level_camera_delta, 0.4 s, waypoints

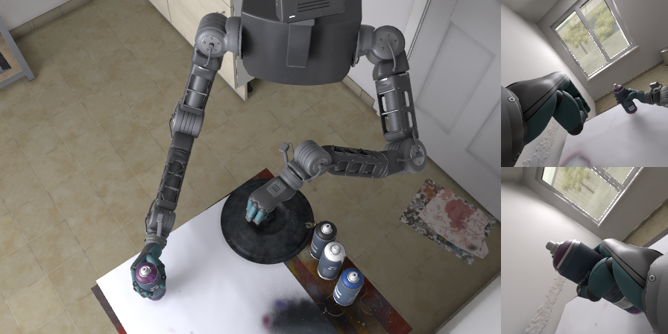R -284 1466 434, 48 -4 -88, -88 -1 -48, 29, tips 13 22 122, 21 70 123, 4 61 124, -13 68 121. L -9 1258 558, -38 87 -32, 66 50 56, 0, tips 21 -44 80, 17 -48 124, 6 -44 74, -10 -40 66. Camera 1599, -1 87 49, 100 1 0

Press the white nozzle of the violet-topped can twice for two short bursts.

R465524493500505499486t505535488i499480495m500490496r500495499 L500500499500500500500t500500500i500500500m500500500r500500500
